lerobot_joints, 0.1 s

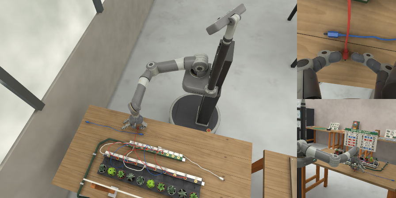R joints -6 103 96 87 108 -100 -66, 451 536 30, -2 22 -98, 99 14 1, 20, tips 0 -23 158, 30 125 157, 0 20 160, -30 125 157. Torso joints 786. Base. Camera 54 1044 1547, 22 -45 -86, -95 -29 -9
{"j1.pos": -6.4, "j2.pos": 102.8, "j3.pos": 96.5, "j4.pos": 87.0, "j5.pos": 108.0, "j6.pos": -99.6, "j7.pos": -65.6, "grip.pos": 13, "thumb_x.pos": 0.0, "thumb_y.pos": -22.7, "thumb_z.pos": 157.6, "index_x.pos": 30.3, "index_y.pos": 124.9, "index_z.pos": 156.8, "middle_x.pos": 0.0, "middle_y.pos": 20.4, "middle_z.pos": 159.8, "ring_x.pos": -30.3, "ring_y.pos": 125.0, "ring_z.pos": 156.7, "t1.pos": 786.3, "forward.pos": 0.0, "left.pos": 0.0, "turn_left.pos": 0.0}

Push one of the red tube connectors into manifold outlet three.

{"j1.pos": -2.8, "j2.pos": 107.4, "j3.pos": 97.4, "j4.pos": 90.8, "j5.pos": 101.7, "j6.pos": -94.4, "j7.pos": -69.6, "grip.pos": 13, "thumb_x.pos": 0.0, "thumb_y.pos": -22.6, "thumb_z.pos": 157.7, "index_x.pos": 30.3, "index_y.pos": 126.0, "index_z.pos": 156.3, "middle_x.pos": 0.0, "middle_y.pos": 20.7, "middle_z.pos": 159.9, "ring_x.pos": -30.3, "ring_y.pos": 125.3, "ring_z.pos": 156.9, "t1.pos": 787.5, "forward.pos": 0.1, "left.pos": 0.0, "turn_left.pos": 0.0}
